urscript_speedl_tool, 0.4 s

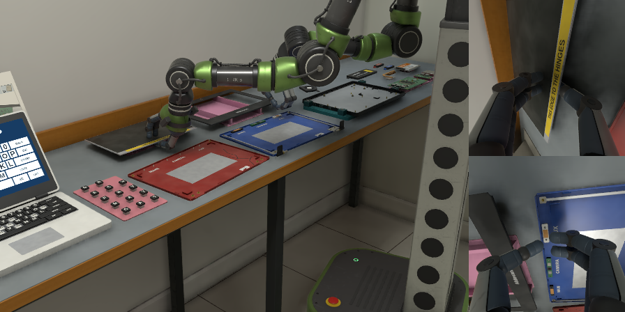R 136 571 1734, -1 100 1, 70 1 -72, 8, tips 0 -13 130, 12 12 130, -12 12 130. L -224 576 1487, -55 67 51, 49 74 -46, 11, tips 0 15 146, 12 -14 147, -12 -14 147. Base. Camera 605, 0 39 92, 100 1 0

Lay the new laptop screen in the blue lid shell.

speedl(in_tool([0.000, 0.000, 0.000, 0.00, 0.00, 0.00]), a=5) # right
rq_move(238) # right
set_thumb([0.000, 0.000, 0.000]) # right
set_index([0.000, 0.000, 0.000]) # right
set_middle([0.000, 0.000, 0.000]) # right
speedl(in_tool([0.002, -0.040, -0.039, 0.10, 0.01, -0.01]), a=5) # left
rq_move(255) # left
set_thumb([0.000, -0.063, -0.039]) # left
set_index([0.000, 0.052, -0.028]) # left
set_middle([0.000, 0.050, -0.028]) # left
set_base([0.000, 0.000, 0.000])
